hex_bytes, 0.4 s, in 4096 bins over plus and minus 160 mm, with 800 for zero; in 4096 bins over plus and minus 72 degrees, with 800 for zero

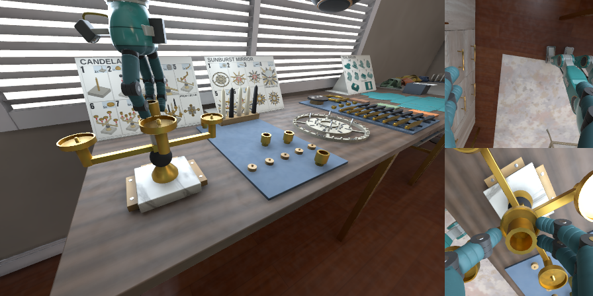R -135 88 304, -1 100 0, -4 0 100, 38, tips 0 -28 145, 12 27 146, -12 27 147. L -452 -118 -257, 0 100 0, 83 0 56, 126, tips 0 75 145, 12 -74 147, -12 -74 147. Base. Head -34 30. Camera 278, 0 50 87, 100 0 0

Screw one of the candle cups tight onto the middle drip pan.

7F280B8018077FF2B6B30800800800800800800800800800800800800800800800000800800800800800800800800800800800800800800
